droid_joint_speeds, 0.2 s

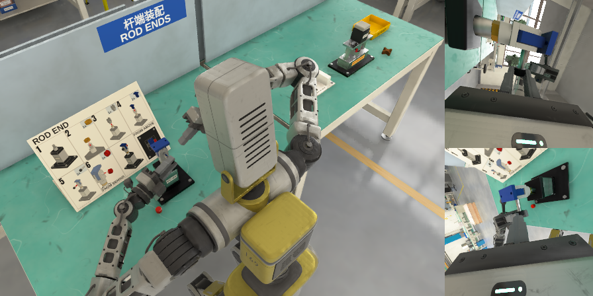R joints 107 51 -86 130 -80 52 90, 359 -24 255, 23 66 -71, -2 -73 -69, 0. L joints 17 51 -37 125 -38 29 6, 356 33 195, 18 -97 17, 0 17 99, 20. Torso joints 352. Base. Camera -299 364 1100, 50 -41 -76, -66 -75 -2

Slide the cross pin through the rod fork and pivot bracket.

[0.00, 0.00, 0.00, 0.00, 0.00, 0.00, 0.00, 1.00, 0.11, -0.06, -0.03, -0.14, 0.00, 0.06, 0.03, 1.00, 0.000, 0.000, 0.000, 0.00]
